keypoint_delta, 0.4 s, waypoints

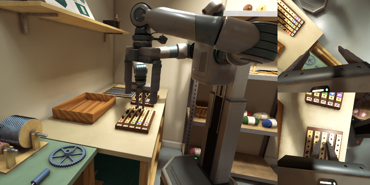R 31 377 1049, 5 97 24, 97 0 -22, 25. L 12 163 572, 0 100 1, 64 0 -77, 128. Base. Camera 1229, 1 26 97, 100 -5 0

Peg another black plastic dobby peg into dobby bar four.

R490465572499501496499500496 L500500500501501500500501500 B500500500
